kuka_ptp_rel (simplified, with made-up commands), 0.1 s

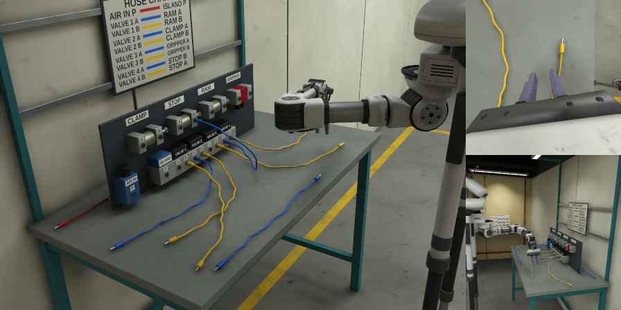R joints -38 90 96 119 -86 -56 -3, 652 -265 91, 9 -49 -87, -98 -18 0, 26. Torso joints 661. Base. Camera -54 1337 769, 53 -75 -41, -83 -56 -4

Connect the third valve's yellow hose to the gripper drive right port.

PTP_REL {A1 2.41, A2 -0.67, A3 1.14, A4 -1.02, A5 -0.06, A6 0.65, A7 2.16}
SET_torso({t1 1.2})
